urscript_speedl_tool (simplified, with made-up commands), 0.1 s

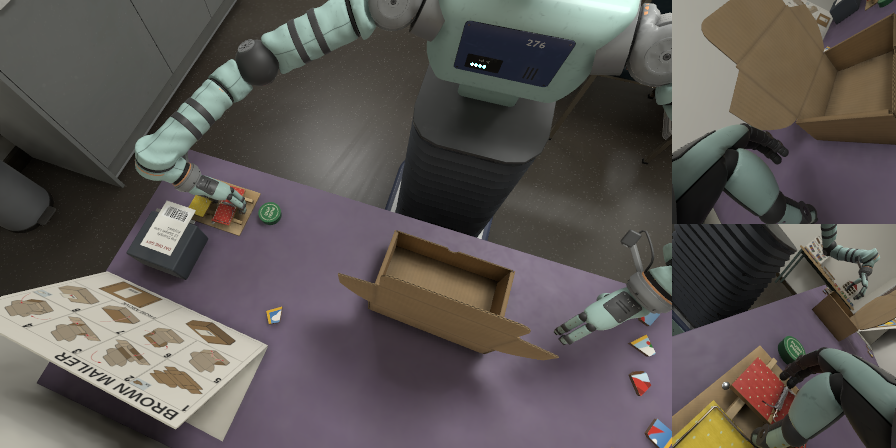R -304 828 427, 0 100 0, 95 0 -31, 59, tips 13 4 105, 18 75 105, 4 75 105. L 379 721 123, -7 100 -5, 84 8 54, 59, tips 12 -3 104, 18 -75 105, 4 -75 105. Base. Camera 850, -5 91 41, 100 6 0

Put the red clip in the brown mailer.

right: speedl(in_tool([0.000, 0.000, 0.000, 0.00, 0.00, 0.00]), a=5)
right: rq_move(96)
right: set_thumb([0.000, 0.030, 0.000])
right: set_index([0.000, -0.020, 0.000])
right: set_middle([0.000, -0.020, 0.000])
left: speedl(in_tool([0.000, 0.000, 0.000, 0.00, 0.00, 0.00]), a=5)
left: rq_move(69)
left: set_thumb([0.000, 0.000, 0.000])
left: set_index([0.000, 0.000, 0.000])
left: set_middle([0.000, 0.000, 0.000])
set_base([0.000, 0.000, 0.00])
